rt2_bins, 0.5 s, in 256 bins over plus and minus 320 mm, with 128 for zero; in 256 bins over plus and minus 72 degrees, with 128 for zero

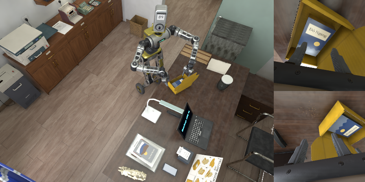R 503 -196 954, 34 28 -90, -63 78 0, 60. L 536 65 904, 13 -26 -96, 98 20 8, 60. Base. Camera 1159 -1085 2540, -42 29 -86, 58 82 0

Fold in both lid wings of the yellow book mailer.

0 151 133 128 148 102 129 117 148 169 146 80 123 173 116 128 128 128
